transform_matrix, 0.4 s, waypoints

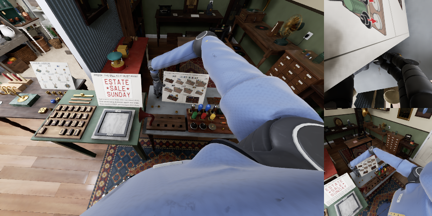R 899 -280 29, 5 -14 -99, -68 72 -13, 18, tips 0 -22 177, 15 19 178, -15 17 178. Base. Head -20 54. Camera 127 -30 890, 54 -20 -82, -34 -94 0
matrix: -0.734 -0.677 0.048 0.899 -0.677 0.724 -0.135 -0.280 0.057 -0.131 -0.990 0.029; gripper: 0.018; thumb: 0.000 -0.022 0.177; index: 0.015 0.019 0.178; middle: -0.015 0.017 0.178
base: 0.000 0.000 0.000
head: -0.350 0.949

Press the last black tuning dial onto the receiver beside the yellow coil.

matrix: -0.734 -0.677 0.048 0.899 -0.676 0.724 -0.137 -0.280 0.058 -0.133 -0.989 0.033; gripper: 0.000; thumb: 0.000 0.013 0.159; index: 0.015 -0.007 0.166; middle: -0.015 -0.007 0.167
